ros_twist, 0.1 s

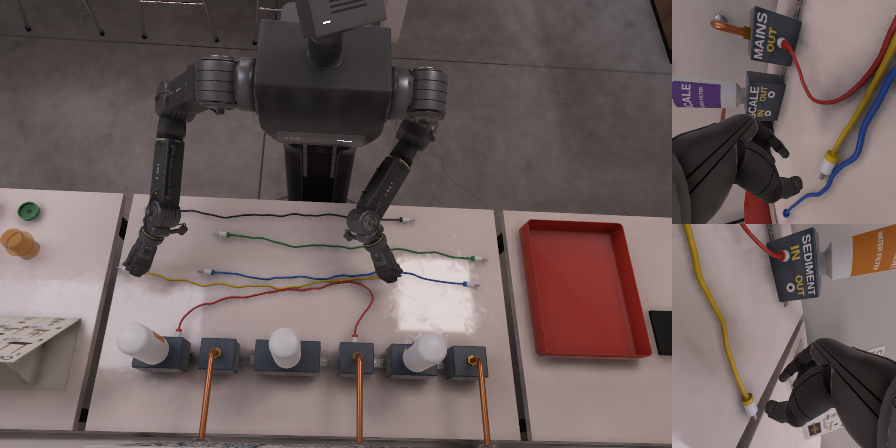R 310 -499 64, 0 -61 -79, 100 -1 1, 16, tips 13 20 104, 13 59 105, 5 37 62, -8 34 55, -18 33 50. L 298 226 67, -4 61 -79, -100 -8 0, 15, tips 12 -20 104, 13 -59 105, 5 -37 62, -8 -33 56, -18 -33 50. Base. Camera 723 -6 1381, -40 4 -92, -3 100 6

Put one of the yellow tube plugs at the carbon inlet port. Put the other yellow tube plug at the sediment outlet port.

right_twist: {linear: {x: -0.002, y: -0.001, z: -0.005}, angular: {x: 0.00, y: 0.00, z: 0.00}}
right_gripper: {position: 0.015}
right_thumb: {thumb_x: 0.000, thumb_y: 0.000, thumb_z: 0.000}
right_index: {index_x: 0.000, index_y: 0.000, index_z: 0.000}
right_middle: {middle_x: 0.000, middle_y: 0.000, middle_z: 0.000}
right_ring: {ring_x: 0.000, ring_y: 0.000, ring_z: 0.000}
right_little: {little_x: 0.000, little_y: 0.000, little_z: 0.000}
left_twist: {linear: {x: 0.000, y: -0.001, z: -0.004}, angular: {x: 0.00, y: 0.01, z: 0.04}}
left_gripper: {position: 0.015}
left_thumb: {thumb_x: 0.000, thumb_y: 0.000, thumb_z: 0.000}
left_index: {index_x: 0.000, index_y: 0.000, index_z: 0.000}
left_middle: {middle_x: 0.000, middle_y: 0.000, middle_z: 0.000}
left_ring: {ring_x: 0.000, ring_y: 0.000, ring_z: 0.000}
left_little: {little_x: 0.000, little_y: 0.000, little_z: 0.000}
cmd_vel: {linear: {x: 0.000, y: 0.000}, angular: {z: 0.00}}
